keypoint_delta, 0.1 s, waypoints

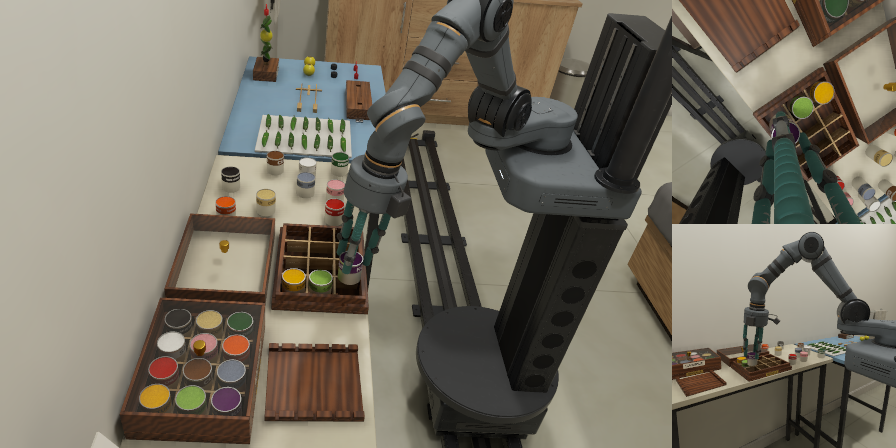R 83 692 825, -15 99 -2, -97 -15 -19, 44. Base. Camera 802, 4 60 80, 100 -7 0

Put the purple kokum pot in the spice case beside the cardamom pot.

R500504500495500499504501501 B500501500
